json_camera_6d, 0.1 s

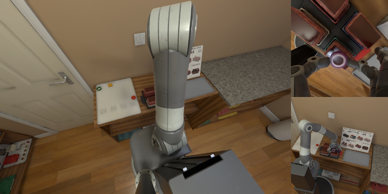R 187 -41 840, 0 55 84, 57 -69 45, 40, tips 0 -35 158, 30 100 173, 0 28 159, -30 101 174. Base. Camera 789, 0 -55 -84
{"arm": {"position": [0.187, -0.041, 0.840], "rotation": [-0.823, -0.477, 0.309, 0.568, -0.689, 0.450], "gripper": 0.040, "thumb": [0.000, -0.035, 0.158], "index": [0.030, 0.100, 0.173], "middle": [0.000, 0.028, 0.159], "ring": [-0.030, 0.101, 0.174]}, "base": [0.000, 0.000, 0.000]}

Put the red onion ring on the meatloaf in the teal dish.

{"arm": {"position": [0.197, -0.034, 0.843], "rotation": [-0.765, -0.541, 0.351, 0.645, -0.640, 0.418], "gripper": 0.025, "thumb": [0.000, -0.033, 0.157], "index": [0.030, 0.100, 0.173], "middle": [0.000, 0.025, 0.158], "ring": [-0.030, 0.100, 0.174]}, "base": [0.000, 0.000, 0.001]}
